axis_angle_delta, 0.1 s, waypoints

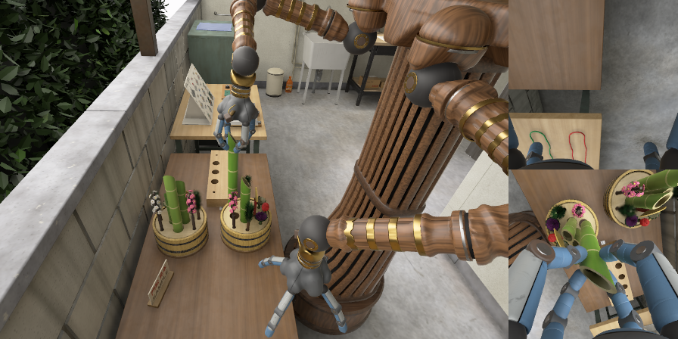R 601 94 474, 12 6 -99, 42 -91 0, 32, tips 0 -25 178, 25 0 178, -1 26 179, -27 0 178. L 429 519 227, 0 -1 -100, -73 -69 0, 195, tips 0 136 159, 138 0 162, 0 -138 162, -138 0 162. Base. Camera 633 910 1004, -11 -78 -62, -99 10 5

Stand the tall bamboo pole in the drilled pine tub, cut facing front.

right position: -0.3 -0.1 -4.9; rotation: -0.01 -0.02 -1.00 7.3; gripper: 1.8; thumb: 0.0 1.1 -0.6; index: -1.4 0.0 -0.7; middle: 0.0 -1.8 -0.9; ring: 1.7 0.0 -0.8
left position: -0.1 -0.1 0.1; rotation: 0.57 -0.57 -0.59 0.2; thumb: 0.0 0.0 0.0; index: 0.0 0.0 0.0; middle: 0.0 0.0 0.0; ring: 0.0 0.0 0.0
base: 0.0 0.0 0.0
